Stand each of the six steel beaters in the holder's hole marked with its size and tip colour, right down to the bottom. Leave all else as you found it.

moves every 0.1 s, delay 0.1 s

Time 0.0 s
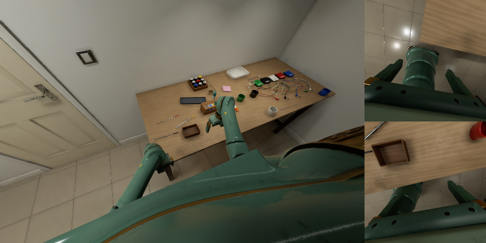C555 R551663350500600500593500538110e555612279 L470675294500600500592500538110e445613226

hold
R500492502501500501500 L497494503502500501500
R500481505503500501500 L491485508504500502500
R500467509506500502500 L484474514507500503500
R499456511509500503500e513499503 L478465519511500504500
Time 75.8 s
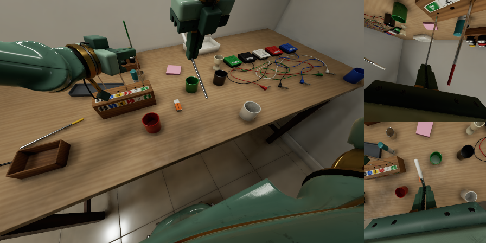C555 R505544334490597524591500541006e583500314 L461545348544525586411499546003e401492252

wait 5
L500500499
L500501499
L500502499
L500502499
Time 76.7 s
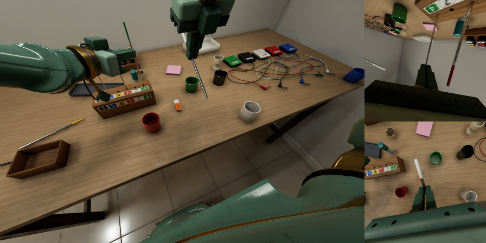C555 R505544334490597524591500541006e583500314 L461545348544525586411499546003e401492252

L500502499
L500502499
hold
L501501500
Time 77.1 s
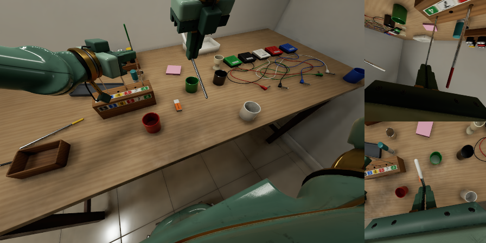C555 R505544334490597524591500541006e583500314 L461546348544524587411499546003e401493252

hold
L500500499
hold
L500499499
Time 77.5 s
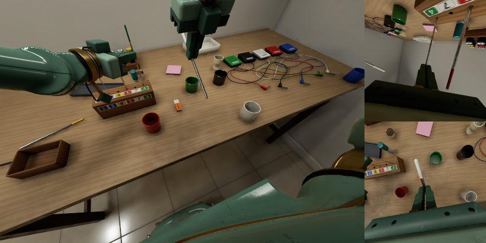C555 R505544334490597524591500541006e583500314 L461547348544524586411499546003e401493252

hold
L500502499
L499505500
L499509500
L500512499
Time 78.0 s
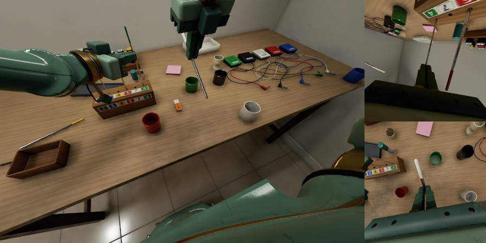C555 R505544334490597524591500541006e583500314 L461548348544525586411499546003e401494253

L501515499
L501516499
L500516499
L500514499
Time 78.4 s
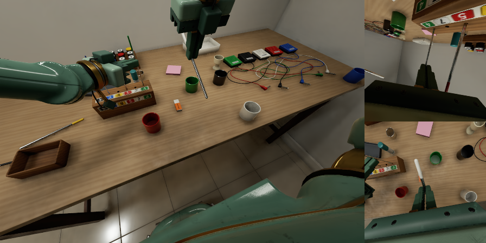C555 R505544334490597524591500541006e583500314 L461554348544525586411499546003e400498255

L500512499
L500510499
L500509499
L500506499
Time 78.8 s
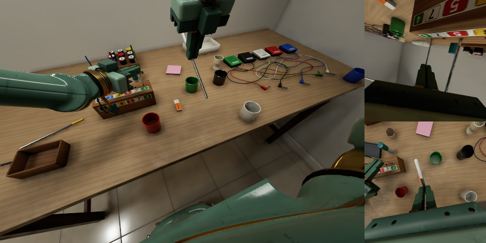C555 R505544334490597524591500541006e583500314 L461559348544525586411499546003e399502257

L500503499
hold
hold
L500500499501500500512
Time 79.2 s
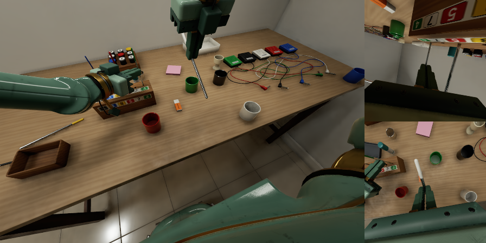C555 R505544334490597524591500541006e583500314 L461561348544524586411499545003e399504258

hold
hold
hold
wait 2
L495497489500501500500
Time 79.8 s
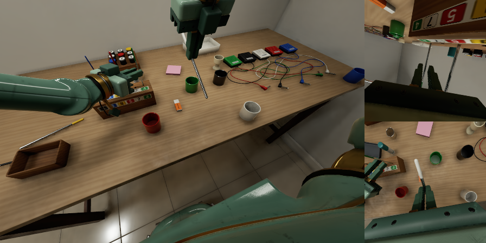C555 R505544334490597524591500541006e583500314 L461561348544524587411499545015e398504258

L489495478500502502500
L485494472501506506500
L484495473503511510503e471505470
L485498477504513513500e470511470
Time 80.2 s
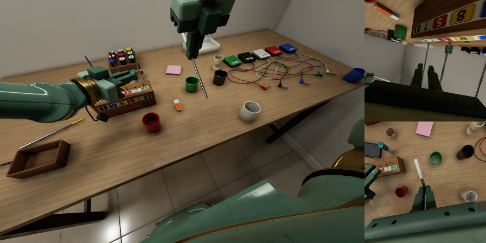C555 R505544334489597524591500541006e583500315 L455559339549526583415491552017e390503248

L486499480504514514500e473514472
L488499482505515514500
L487499484505515513504
L486499485506514513500
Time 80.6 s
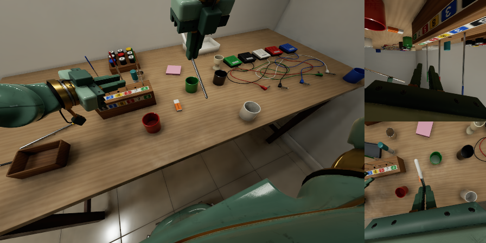C555 R505544334489597524591500541006e583500315 L451559332558531576429473565022e382508240

L484500486506513513500
L483500486507513514500
L482500486508514513504
L484499486508515512500
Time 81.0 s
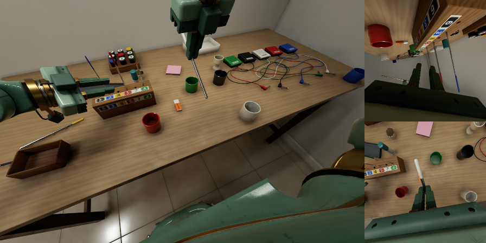C555 R505544334490597524591500541006e583500314 L444559326564536567449455573026e372528228

L484500488508514512500
L484500488508513512500
L483500488509513512505
L483500488509514512500
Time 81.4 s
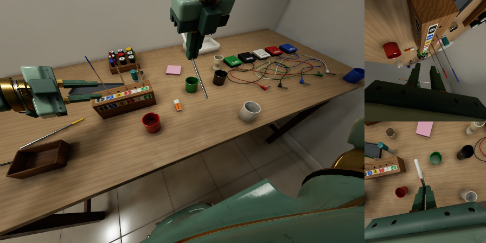C555 R505544334490597524591500541006e583500314 L436560321570541559473439575031e369537222

L483500489509513512500
L484500489509513512500
L483500488509513512504
L482501488509513513500
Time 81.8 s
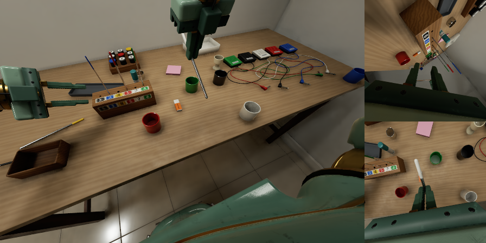C555 R505544334490597524591500541006e583500315 L429560316572546551499427568035e369539219

L482501488509513513500
L482501489509513512500
L481501489509513512505
L481501489509513512500
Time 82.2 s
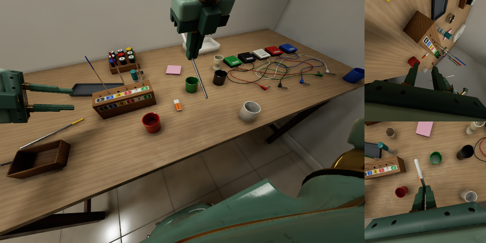C555 R505544334490597524591500541006e583500315 L421560312572553545524421556040e368539216

L482500488509513512500e499494496
L482501488508513512500
L482500489508513513500
L481501489509513513500
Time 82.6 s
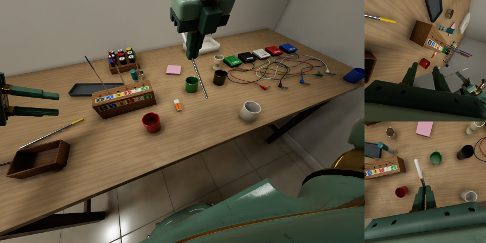C555 R505544334490597524591500541006e583500314 L414561307570561539547421539040e368538214

L481501489509513512503
L481501488508513512500
L481501489507513513500
L481500489507513513500
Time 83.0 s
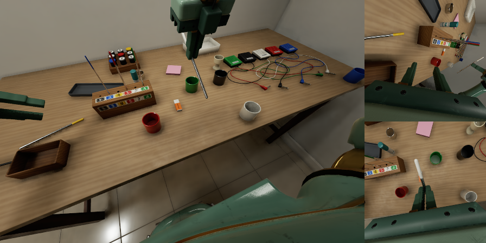C555 R505544334490597524591500541006e583500314 L405561302565568534566428519043e368537212

L481501489507514513500
L481501489507514513500
L480501488506514513500
L480500488506514513500
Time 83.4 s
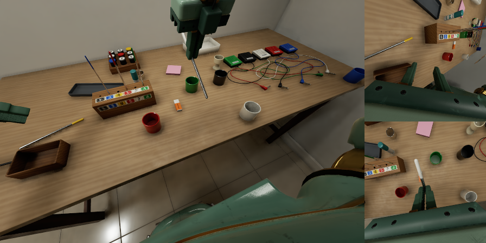C555 R505544334490597524591500541006e583500314 L397562298557577530581441497043e368536211

L480500489505514514500
L480501489505514514500
L480501489504514513500
L480501488503514513500
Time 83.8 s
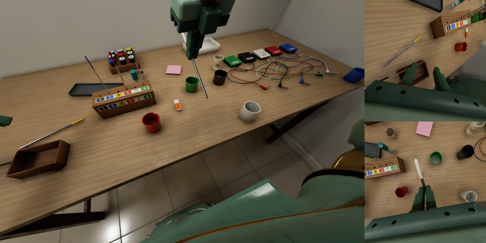C555 R505544334490597524591500541006e583500314 L389562293547585525588459476043e368535209

L480501489503514514500
L480502489502514514500
L480503489501514514500
L480504489501515513500
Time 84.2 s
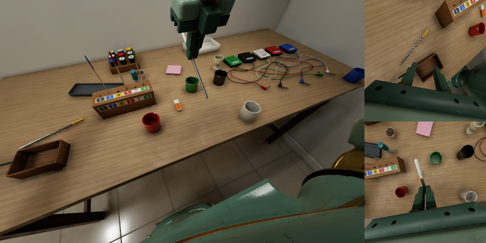C555 R505544334490597524591500541006e583500314 L380563288534592520587477457043e367534208

L480505488500515513500
L480506488499515513500
L480507489498515514500
L481508489497515514500
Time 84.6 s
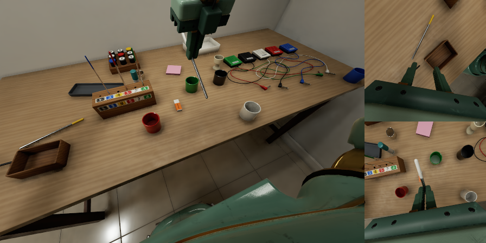C555 R505544334490597524591500541006e583500314 L372566284520597514579493439043e367534207

L481509489497515513500
L482510489496515513500
L482511490495514513500
L482512490494514513500
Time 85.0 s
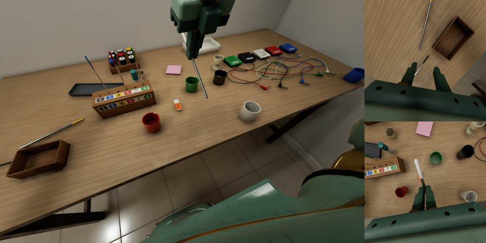C555 R505544334490597524591500541006e583500314 L364570280503600507564503423043e367535206

L483513490493514512500
L484514490492514511500
L485513491492514511500
L486513491493512509500
